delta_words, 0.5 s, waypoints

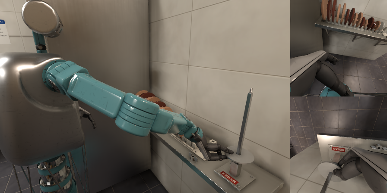R 324 407 501, 98 4 -18, -3 100 7, 0, tips 15 40 123, 17 53 125, 6 45 62. L -374 452 837, 32 65 -69, -59 -44 -68, 96, tips 15 12 123, 21 -106 124, 4 -106 125. Base. Camera 509, -1 31 95, 100 2 0

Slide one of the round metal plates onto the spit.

R right 1 down 9 tipaway 0t505528486i506472483m500500500 L right 0 B500500500
